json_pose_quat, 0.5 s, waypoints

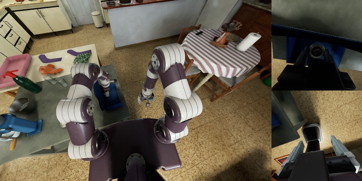R 318 -147 169, 0 0 -100, 0 -100 0, 94. L 486 182 123, -4 17 -99, 98 19 0, 53. Base. Camera 12 -12 859, 52 -9 -85, -17 -99 0
{"right": {"position": [0.318, -0.147, 0.169], "rotation": [0.000, 1.000, 0.000, -0.001], "gripper": 0.094}, "left": {"position": [0.486, 0.182, 0.123], "rotation": [0.067, -0.636, -0.767, -0.054], "gripper": 0.053}, "base": [0.000, 0.000, 0.000]}

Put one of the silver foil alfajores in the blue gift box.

{"left": {"position": [0.491, 0.183, 0.120], "rotation": [0.065, -0.636, -0.767, -0.056], "gripper": 0.049}}
